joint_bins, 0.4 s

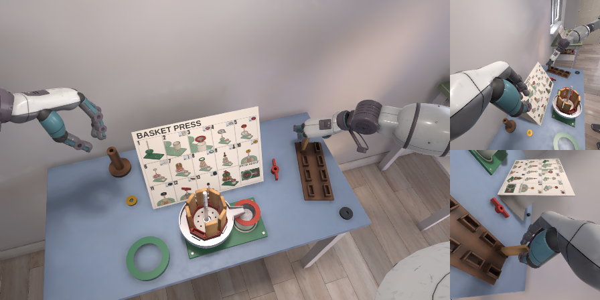R joints 85 78 -75 112 71 -32 -33, 692 -395 110, 43 -22 -88, 47 88 1, 19, tips 21 38 153, 30 77 154, 5 78 155. L joints 127 58 -84 81 131 -80 -28, 737 294 463, -26 -24 -94, -50 86 -8, 16, tips 22 -40 153, 30 -76 155, 6 -76 154. Torso joints 442. Base. Camera 248 231 1018, 48 -28 -83, -48 -88 3

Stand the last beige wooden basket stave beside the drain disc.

128 128 128 128 128 128 128 18 128 132 128 128 124 128 128 122 128 128 128 128 128 128 128 128 36 128 128 128 128 128 128 128 128 128 128 128 128 128
